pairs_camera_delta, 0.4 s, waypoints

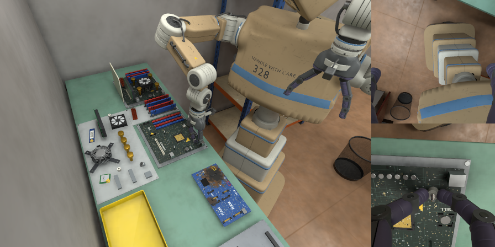R 38 66 913, -3 70 71, 48 64 -61, 8, tips 0 -13 146, 0 12 146. L 354 -60 593, -3 70 71, -78 -46 43, 126, tips 0 75 146, 0 -74 147. Base. Camera 719, 3 -70 -71

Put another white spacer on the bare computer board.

R: position x=+0 y=+1 z=+1 rotation rx=-0.1 ry=+0.3 rz=+0.4 grip=-8 thumb thumb_x=+0 thumb_y=+6 thumb_z=-2 index index_x=+0 index_y=-9 index_z=-3 | L: position x=+1 y=+0 z=+0 rotation rx=+0.0 ry=+0.0 rz=+0.0
